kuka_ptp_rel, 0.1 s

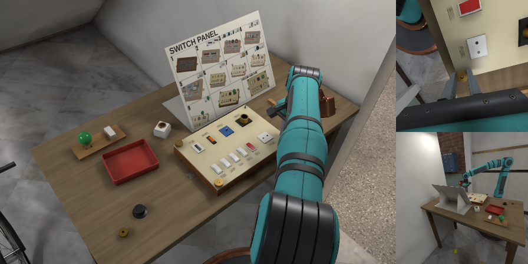R joints 68 -15 121 0 74 38, 224 -399 896, 0 0 -100, 96 -28 0, 24. Base. Camera -13 387 1710, 42 -55 -72, -78 -62 2

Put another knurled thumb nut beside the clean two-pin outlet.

PTP_REL {A1 0.03, A2 -0.02, A3 0.01, A4 0.04, A5 -0.04, A6 11.56}
GRIP(14.8)
